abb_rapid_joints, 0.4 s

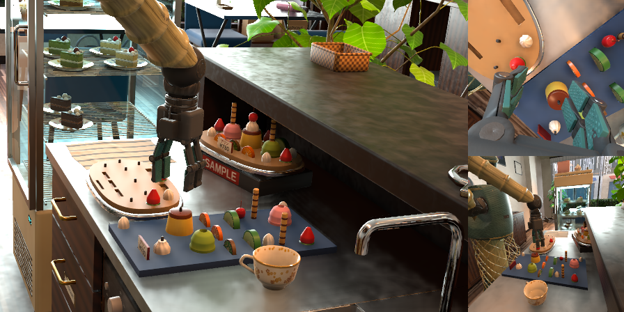R joints 133 35 33 114 -64 -54 4, 680 -210 109, 0 1 -100, 75 -66 0, 65. Torso joints 582. Base. Camera 466 -1687 657, 21 93 -31, 98 -19 8
MoveAbsJ [133.4,35.3,33.2,113.6,-63.8,-54.2,3.6], vmax, fine, tool0;
g_MoveTo 65.4;
Set_torso [581.7];
Set_base [0.0,0.0,0.0];

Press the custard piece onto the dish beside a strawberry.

MoveAbsJ [133.6,38.2,29.1,112.8,-65.0,-53.1,7.3], vmax, fine, tool0;
